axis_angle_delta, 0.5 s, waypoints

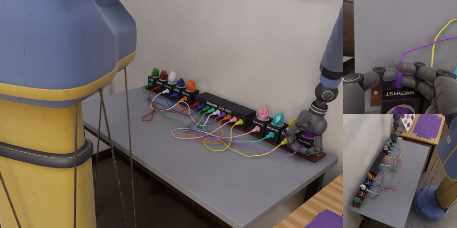R 471 -730 41, 5 20 -98, 42 88 20, 3, tips 0 -14 158, 15 9 160, -15 13 161. Base. Camera -837 -649 723, 86 30 -41, 33 -94 2

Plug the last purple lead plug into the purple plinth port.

position: 0.5 -0.2 0.1; rotation: -0.39 -0.92 -0.05 0.3; gripper: 2.0; thumb: 0.0 -0.8 0.1; index: 0.0 1.2 0.1; middle: 0.0 0.8 -0.1
base: 0.0 0.0 -0.1
